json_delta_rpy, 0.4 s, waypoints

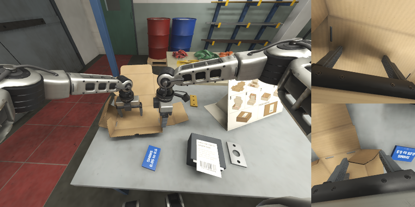R 426 -86 83, -4 4 -100, -100 4 4, 80. L 526 73 15, 1 0 -100, -5 -100 0, 103. Base. Head -8 44. Camera 119 -11 476, 71 -10 -69, -14 -99 0

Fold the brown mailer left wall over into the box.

{"right": {"position": {"x": 27.9, "y": -0.8, "z": -1.3}, "rotation": {"roll": -0.1, "pitch": -1.6, "yaw": 0.0}, "grip": 0.72}, "left": {"position": {"x": -3.5, "y": 2.0, "z": -14.0}, "rotation": {"roll": 1.7, "pitch": 0.4, "yaw": 0.5}}, "head": {"pan": 0.0, "tilt": -0.1}}
